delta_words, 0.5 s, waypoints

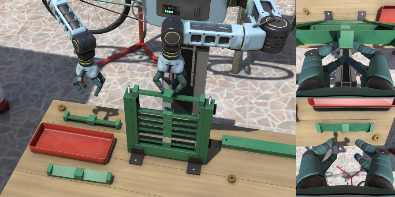R -245 1063 1157, -2 100 -2, -98 -1 21, 42, tips 19 -30 131, 19 29 131, -19 29 131, -19 -29 131. L 60 899 989, 0 100 0, -98 0 21, 25, tips 19 20 130, 19 -21 130, -19 -5 126, -19 5 125. Base. Camera 1987, -1 69 72, 100 2 0

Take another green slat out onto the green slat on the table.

R up 80 away 1 tipaway 0 open 1t500500500i500500500m500500500r500500500 L up 54 tipaway 0 close 15t500478490i500534483m500516491r500484491
